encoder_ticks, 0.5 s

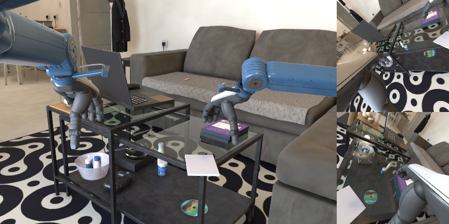R joints -1 39 -25 114 0 -75 68, 603 -353 533, 5 2 -100, 87 -49 3, 136, tips 21 -40 161, 30 172 161, 6 173 162, -18 173 156, -40 167 131. L joints 60 37 -80 86 70 -42 -5, 780 98 613, 0 0 -100, -61 79 0, 136, tips 22 40 161, 30 -172 161, 6 -172 162, -18 -173 156, -40 -168 130. Torso joints 248. Camera 85 573 934, 61 -74 -30, -77 -64 2
2041,2496,1763,3345,2048,1199,2822,136,21,-40,161,30,172,161,6,173,162,-18,173,156,-40,167,131,2726,2468,1133,3021,2839,1572,1988,136,22,40,161,30,-172,161,6,-172,162,-18,-173,156,-40,-168,130,248

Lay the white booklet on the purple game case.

2061,2557,1688,3371,2132,1323,2679,136,21,-40,161,30,172,161,6,172,162,-18,173,156,-40,169,129,2727,2468,1133,3022,2839,1572,1989,136,22,40,161,30,-172,161,6,-173,162,-18,-173,156,-40,-169,129,247
